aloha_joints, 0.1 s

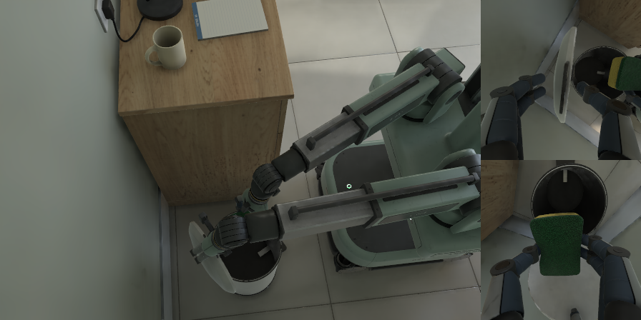R joints -27 90 152 0 -74 -93, 618 120 526, 24 12 -96, -50 87 -1, 47, tips 0 -34 146, 12 31 147, -12 31 147. L joints 6 97 198 9 -80 23, 733 212 601, 30 -11 -95, -84 -50 -20, 48, tips 0 34 146, 12 -32 147, -12 -32 147. Torso joints 252. Camera 656 497 1735, -3 -43 -90, -99 11 -2
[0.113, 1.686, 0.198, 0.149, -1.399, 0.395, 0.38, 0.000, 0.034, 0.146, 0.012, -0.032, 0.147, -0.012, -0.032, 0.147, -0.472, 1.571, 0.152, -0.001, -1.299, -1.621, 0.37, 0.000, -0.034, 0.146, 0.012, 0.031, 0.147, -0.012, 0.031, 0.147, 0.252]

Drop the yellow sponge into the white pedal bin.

[0.113, 1.686, 0.198, 0.150, -1.400, 0.395, 0.39, 0.000, 0.034, 0.146, 0.012, -0.032, 0.147, -0.012, -0.032, 0.147, -0.493, 1.455, 0.164, 0.000, -1.189, -1.599, 0.26, 0.000, -0.030, 0.145, 0.012, 0.027, 0.147, -0.012, 0.027, 0.147, 0.252]
